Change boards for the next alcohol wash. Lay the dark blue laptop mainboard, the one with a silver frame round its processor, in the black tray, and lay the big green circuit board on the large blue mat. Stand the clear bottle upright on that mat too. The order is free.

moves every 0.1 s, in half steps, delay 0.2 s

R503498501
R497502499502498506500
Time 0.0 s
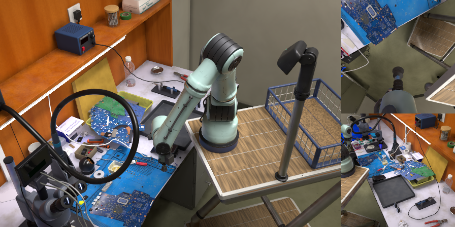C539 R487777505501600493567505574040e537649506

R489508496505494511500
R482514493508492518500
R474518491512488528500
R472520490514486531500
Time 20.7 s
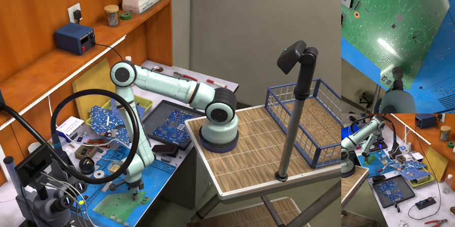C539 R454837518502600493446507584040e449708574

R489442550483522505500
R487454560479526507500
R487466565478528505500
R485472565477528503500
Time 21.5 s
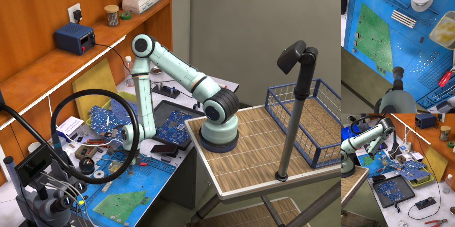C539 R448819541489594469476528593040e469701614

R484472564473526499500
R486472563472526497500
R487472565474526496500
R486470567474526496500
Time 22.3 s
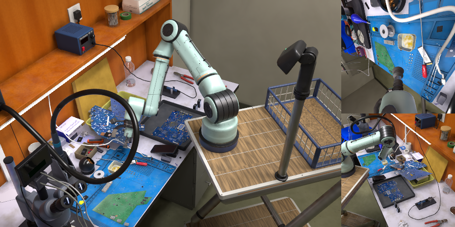C539 R440806573474576440517565575040e502696640

R496476580481530491500
R498476581485532491500
R502478584487534490500e531474497
R504480583492534491500e532478499
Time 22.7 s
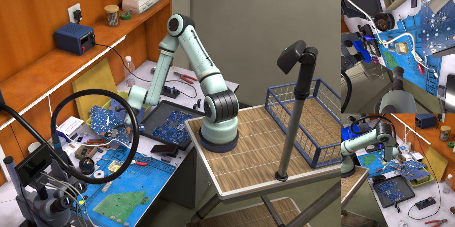C539 R439801588466570437535572560040e508691640

R506482585494534492500e536480502
R510484583496536491500e541484504
R513486580499536492500
R513486580499536494500
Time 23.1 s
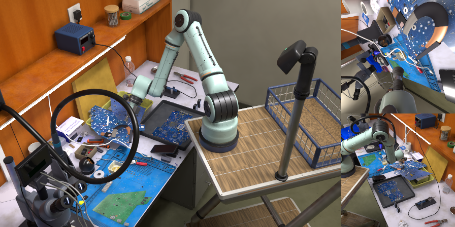C539 R440797610453569445556571542040e518685640

R513486580498538496500e548494510
R513488580499538498500e552502514
R513488580497536499500e549504513
R513486580496536500500e549508513
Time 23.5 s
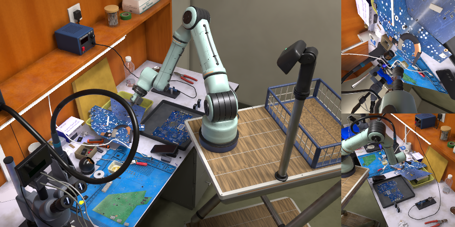C539 R442795626443570457567570525040e525683641

R515488579494538502500
R513488580493536503500
R514486581492536506500e545514513
R513486580492536506500e548520516
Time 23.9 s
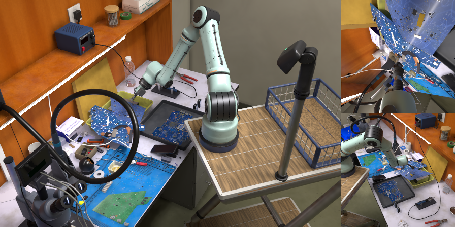C539 R445793643433569472571570502040e536685644

R515486579492536506500e543520514
R512486578490536507500e533516510
R512488578489536505500e522512506
R514488577489536505500
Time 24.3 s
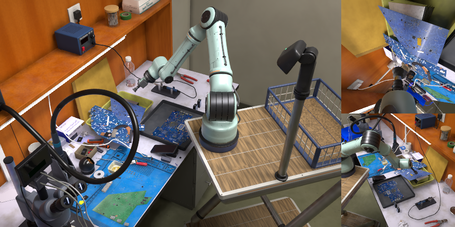C539 R447790664424563488564573475040e547689647

R515486574489534505500
R514488572491534504500
R514488572491536504500
R513488571488536503500
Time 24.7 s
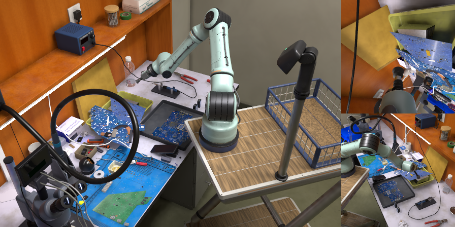C539 R450788679421561501554571456040e549690648

R514490568488536503500
R513490566491536504500
R513488566491536504500
R513488564492536506500
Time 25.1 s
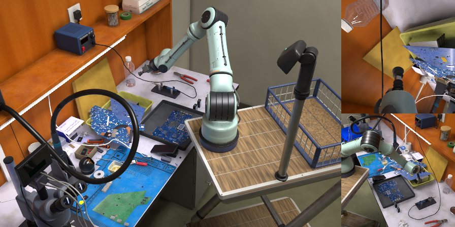C539 R453786696422560520535568435040e544687646

R515488563492536508500
R515490563492536508500
R513492566493534509500
R504496568494534511500
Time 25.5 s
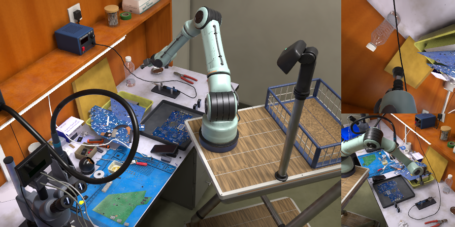C539 R455785709426558535515564425040e538686645

R494504570495532513500
R478514560498520510500e454540514
R471524543500510504500
R469522529
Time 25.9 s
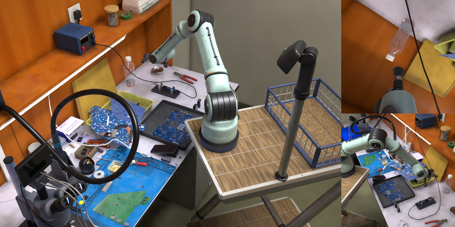C539 R454786726431553550490561421040e528692647

R478516519
R491506508500500500500
hold
hold
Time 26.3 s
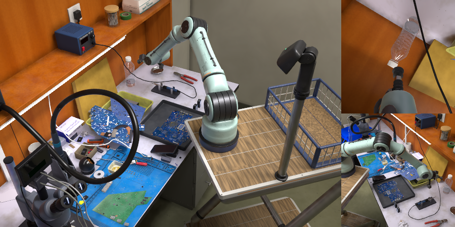C539 R448790731432553551488561421040e523699649

R501498497
hold
hold
hold
R501496497
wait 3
R488508507
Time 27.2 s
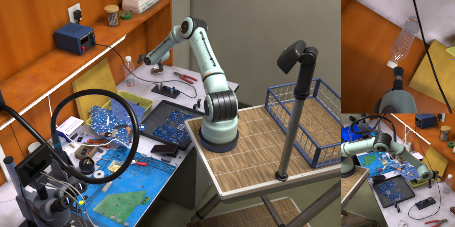C539 R448790731432553551489560421040e523699649

R475520517500500500460
R468526522
R469524524
R474520520
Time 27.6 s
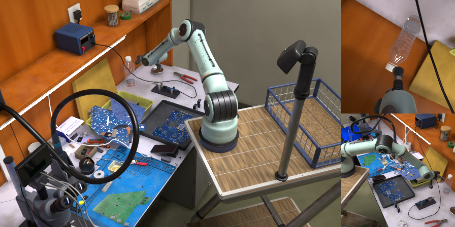C539 R443794734432553550489560421040e520706651

R480514515
R487508510
R490506507
R493504505
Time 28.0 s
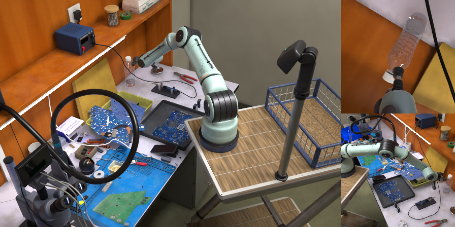C539 R438798738432553551489560421000e516713652

R495502504
R496500502
R498498501
R500498500
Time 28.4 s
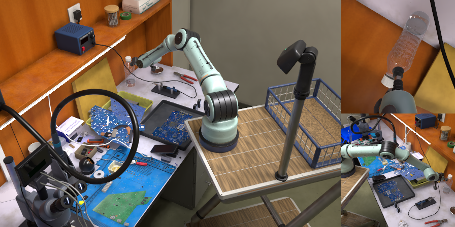C539 R436800739432553551489560421000e515716653

hold
hold
hold
hold
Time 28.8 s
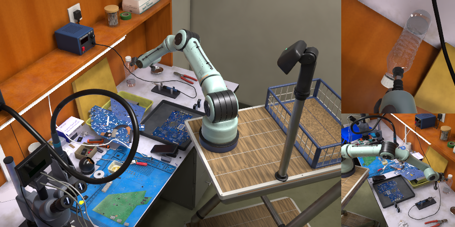C539 R436800739432553551489561421000e515717653

R502500499
hold
hold
R503476503
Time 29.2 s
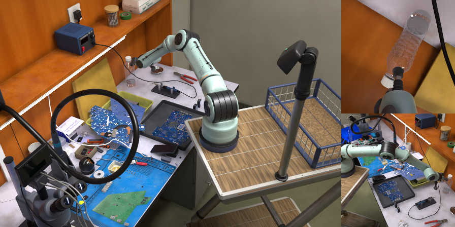C539 R436800739432553551488561421000e515717653

R508448508
R516418511
R526404510
R546406502500496500500
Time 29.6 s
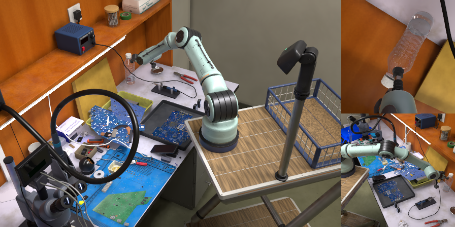C539 R437793740432553551489560421000e517714653

R567422493500492500500
R585444480500488500500
R575466476501488502500
R539484485
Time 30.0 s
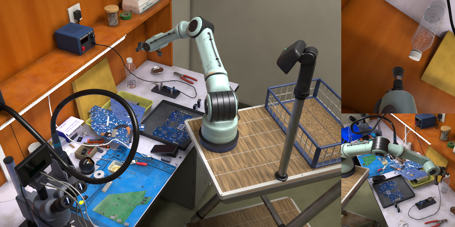C539 R451774740430553547493561421000e538700652

R508496494498498501500
R502500499
hold
hold
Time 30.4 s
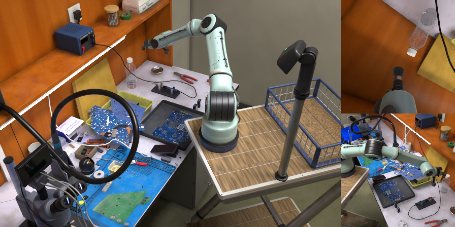C539 R456772738428553545495560420000e546699652

hold
R502498499
hold
hold
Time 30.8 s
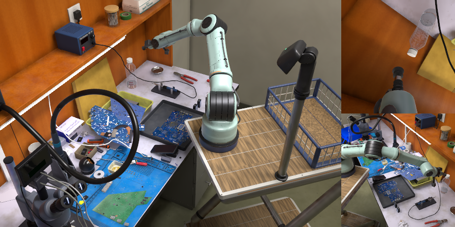C539 R456772738428553545495560420000e546699652

R501496497
R499504494500502500540
R494520485
R486540473500504500500
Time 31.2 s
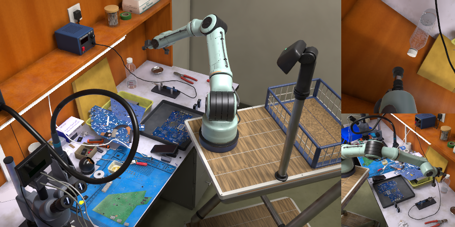C539 R456773738428553545494560420000e545699652

R479558461500508500500
R471568464500510500500
R464572477502508499500
R460564493502506499460
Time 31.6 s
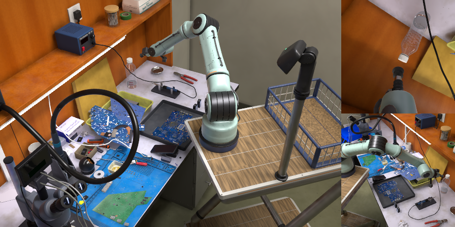C539 R452783732430553548491560420040e536697651

R462544508
R470528515
R478518514
R485512511
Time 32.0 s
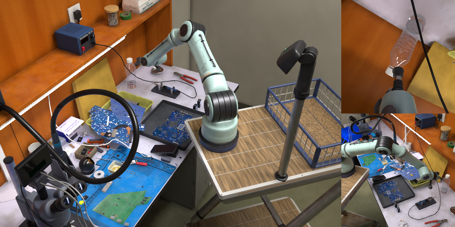C539 R443796732432553551489561421000e522704651

R491506508
R492502506
R494502502
R496502502
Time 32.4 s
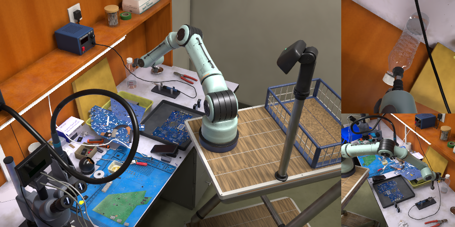C539 R439799734432553551489561421000e518711652

R499500503
R499498503
hold
hold
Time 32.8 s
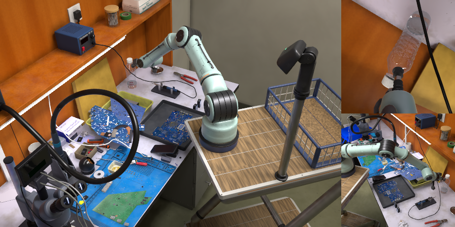C539 R439799735432553551488561421000e517713652

R503484503
R505466507
R507444512
R511428515
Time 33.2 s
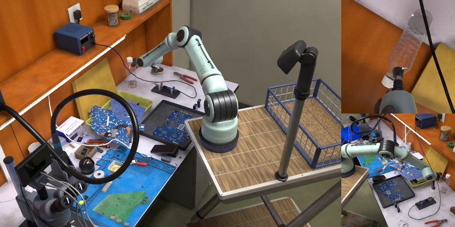C539 R439796736432553551488561421000e518711652

R524414516500498500500
R542408512500496500500
R565422498500492500500
R582444484500488500500
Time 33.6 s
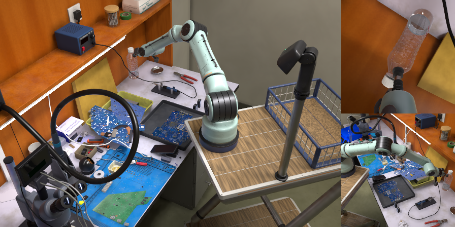C539 R444779740432553550490561421000e527702651

R592458471501484502500
R592466456499482503500
R580472437498476501500e648510488
R563476420500472500500e641524482
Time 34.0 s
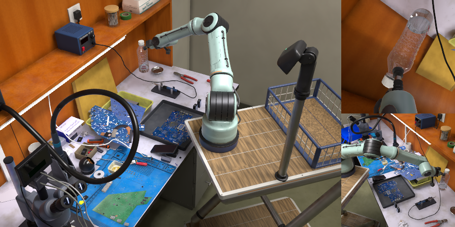C539 R461770735427553544496561421000e547697652

R541478408501470502500
R519484398501468502500
R498492394500468500500
R483496392498468501500
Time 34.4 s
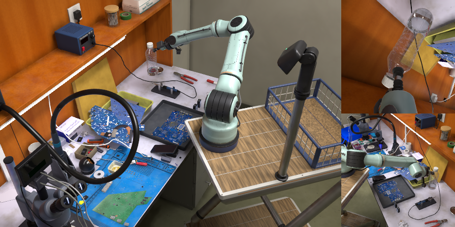C539 R472765717420553528513561422000e576700648

R477498392498470501500e535526496
R475498393500470500500
R473498394500470500500
R474498396498470501500
